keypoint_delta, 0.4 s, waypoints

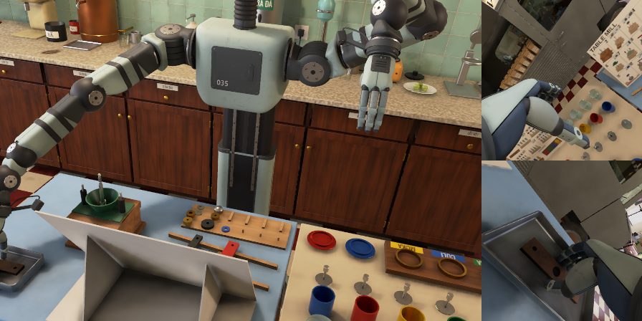R -551 760 753, -1 100 0, -25 0 -97, 38, tips 12 15 104, 17 65 105, 3 66 105, -11 65 102. L 262 331 762, 0 100 0, 25 0 97, 81, tips 13 10 103, 18 -89 104, 3 -89 105, -11 -90 102. Base. Camera 776, 3 51 86, 100 -6 0

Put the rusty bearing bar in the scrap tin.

R500456502499499499505501507t501507500i501499500m500501500r501500499 L498500499500500500500500500 B500500500
